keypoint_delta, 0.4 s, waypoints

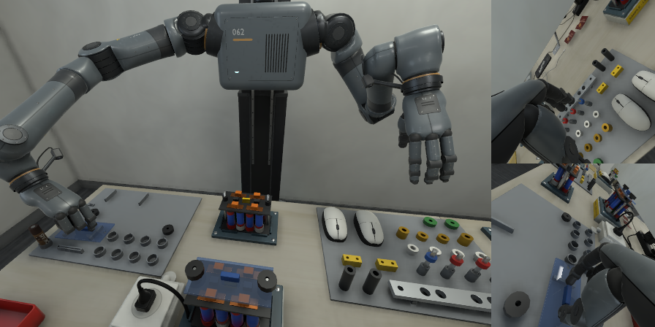R -422 414 388, 0 100 0, 92 0 -38, 16, tips 17 24 123, 26 69 125, 6 44 74, -13 40 67. L 355 244 410, 28 96 10, 21 -16 96, 96, tips 17 13 122, 29 -106 123, 6 -107 125, -18 -107 121. Base. Camera 1190, -1 52 85, 100 2 0

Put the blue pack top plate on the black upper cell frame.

R500500500515500494485500506t501507499i499492499m500500499r500500499 L500500500 B500500500
